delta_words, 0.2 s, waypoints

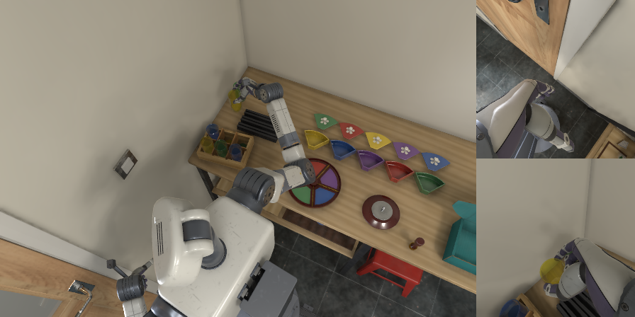R -139 1210 924, -70 71 -3, -4 0 100, 32, tips 14 15 124, 15 80 125, 7 45 63, -10 43 56, -22 42 51. L -484 1334 241, 28 70 66, 66 -64 40, 96, tips 15 12 123, 21 -106 124, 4 -106 125, -13 -107 122, -28 -104 102. Base. Camera 1430, -9 89 45, 99 10 0

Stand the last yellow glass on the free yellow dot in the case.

R left 20 down 2 near 47 ccw 10 close 15t503515498i501485498m500499500r500501500l500500500 L right 0 B500500500
